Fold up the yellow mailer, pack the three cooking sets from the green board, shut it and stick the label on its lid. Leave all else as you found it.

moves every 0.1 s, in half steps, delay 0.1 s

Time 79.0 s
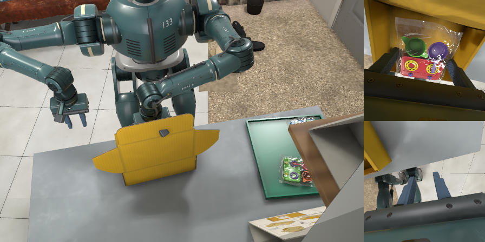C552 R410735429500600500402500481037e345679466 L476738416500600500404500473101e543676451

L502582495e495536491
L502600495e493544490
L501596497e494546492
L500580500
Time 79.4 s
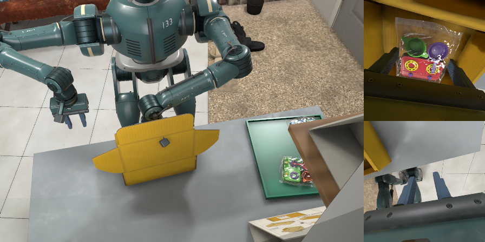C552 R410735429500600500402500482037e345679466 L476750415500600500404500473101e542682450

L500558500500500500510
L500530500
hold
hold
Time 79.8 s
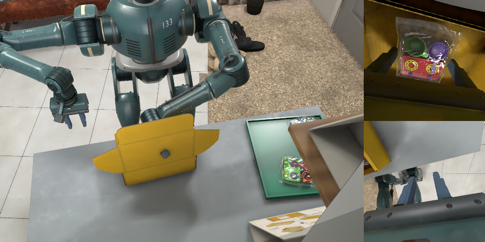C552 R410735429500600500402500482037e345679466 L476766415500600500404500473110e540690449

hold
L502500499
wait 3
L500456500
L500412500
